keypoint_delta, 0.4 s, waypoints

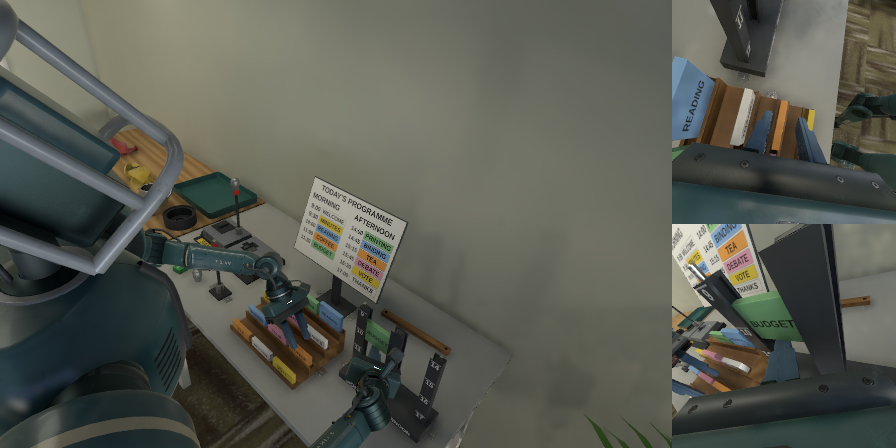R 142 759 631, 14 34 93, 95 22 -23, 0. L -43 798 694, 41 83 -38, -69 1 -72, 34. Base. Camera 897, 3 54 84, 100 -6 0

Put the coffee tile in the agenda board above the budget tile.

R500500500496499501504501499 L504538502497502500497502500 B500500500
